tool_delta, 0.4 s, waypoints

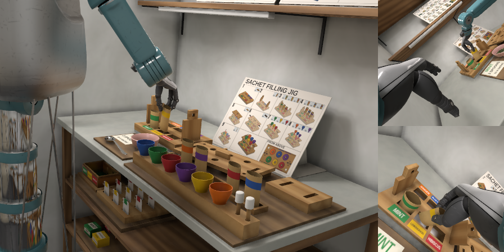R -68 356 1578, -2 100 2, 78 0 62, 17, tips 15 28 125, 21 59 126, 4 62 126. L -473 263 1691, 50 86 14, -83 51 -23, 96, tips 15 12 123, 21 -106 124, 4 -106 125. Base. Camera 495, 2 26 97, 100 -7 0

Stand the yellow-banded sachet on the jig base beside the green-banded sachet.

R507500500500492491497t500502500i500499500m500498500 L500500500 B500500500
